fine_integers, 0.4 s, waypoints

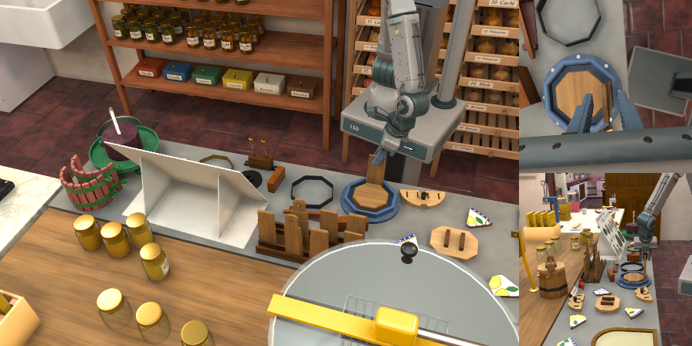R 360 118 138, 11 -33 -94, -95 -32 0, 32. Base. Camera 1406 584 1127, -54 -50 -68, -62 78 -8
35955,11783,13827,23607,-16939,4134,3203,0,0,0

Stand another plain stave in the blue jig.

36966,11775,19141,23619,-16945,4144,3203,-11,0,2
